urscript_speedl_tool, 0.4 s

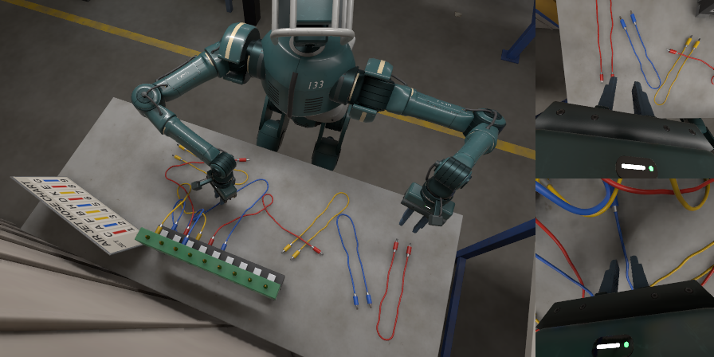R -201 1093 410, -19 97 -14, -60 -1 80, 21. L 359 895 254, -18 94 -30, -84 1 54, 28. Base. Camera 1935, -3 91 40, 100 3 0

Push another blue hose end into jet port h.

speedl(in_tool([0.020, 0.001, 0.065, 0.00, 0.00, 0.00]), a=5) # right
rq_move(217) # right
speedl(in_tool([0.000, 0.000, 0.000, 0.00, 0.00, 0.00]), a=5) # left
rq_move(190) # left
set_base([0.000, 0.000, 0.000])
